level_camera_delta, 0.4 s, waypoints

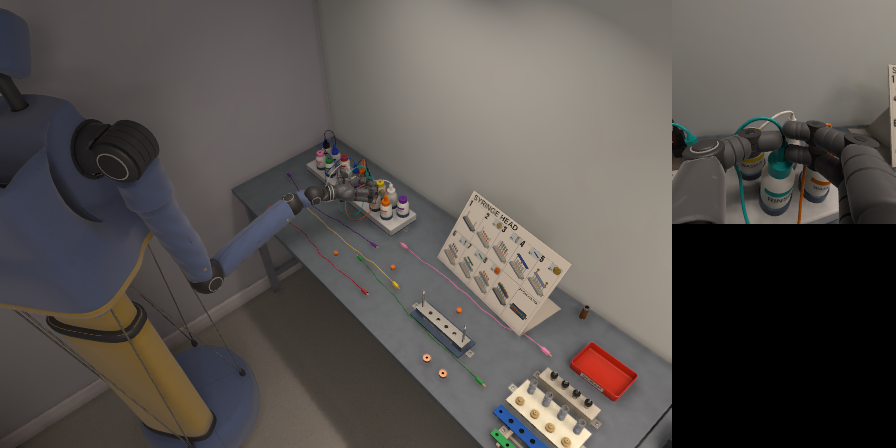R 32 1245 1464, 93 20 32, 34 -6 -94, 1, tips 0 -14 159, 15 7 158, -15 13 159. Base. Camera 1402, -7 70 71, 99 10 0

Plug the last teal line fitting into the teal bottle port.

R500500500500500499517t500492499i500512502m500507501 B500500500
